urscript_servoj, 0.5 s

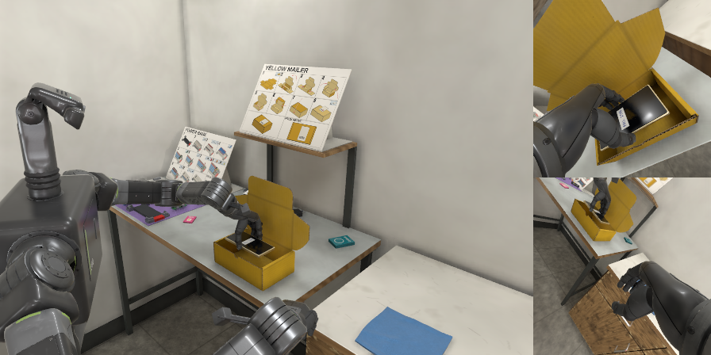R joints 41 67 -29 103 104 -63 -37, 463 -287 141, 13 20 -97, 52 82 24, 30, tips 15 25 124, 21 69 126, 4 69 126, -12 69 121, -27 72 109. L joints 66 38 -61 113 35 -108 84, 498 193 109, 2 1 -100, -87 -49 -2, 68, tips 14 -7 125, 21 -91 128, 4 -90 126, -13 -90 122, -28 -102 104. Torso joints 294. Base. Camera 251 -868 720, 26 90 -34, 96 -28 0
servoj([0.7235, 1.1773, -0.5092, 1.8059, 1.8162, -1.0942, -0.6400]) # right
rq_move(176) # right
set_thumb([0.015, 0.025, 0.124]) # right
set_index([0.021, 0.069, 0.126]) # right
set_middle([0.004, 0.069, 0.126]) # right
set_ring([-0.012, 0.069, 0.121]) # right
set_little([-0.027, 0.072, 0.109]) # right
servoj([1.1544, 0.6714, -1.0718, 1.9758, 0.6123, -1.8852, 1.4589]) # left
rq_move(75) # left
set_thumb([0.014, -0.007, 0.125]) # left
set_index([0.021, -0.091, 0.128]) # left
set_middle([0.004, -0.090, 0.126]) # left
set_ring([-0.013, -0.090, 0.122]) # left
set_little([-0.028, -0.102, 0.104]) # left
set_torso([0.294])
set_base([0.000, 0.000, 0.0000])

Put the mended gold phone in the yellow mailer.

servoj([0.7238, 1.1765, -0.5093, 1.8037, 1.8166, -1.0950, -0.6413]) # right
rq_move(177) # right
set_thumb([0.015, 0.024, 0.124]) # right
set_middle([0.004, 0.068, 0.126]) # right
set_ring([-0.012, 0.069, 0.122]) # right
servoj([1.0826, 0.6838, -1.1016, 1.8993, 0.5403, -1.7580, 1.4411]) # left
rq_move(115) # left
set_thumb([0.013, -0.034, 0.121]) # left
set_index([0.021, -0.087, 0.128]) # left
set_middle([0.004, -0.073, 0.123]) # left
set_ring([-0.012, -0.085, 0.122]) # left
set_base([0.000, 0.000, 0.0003])
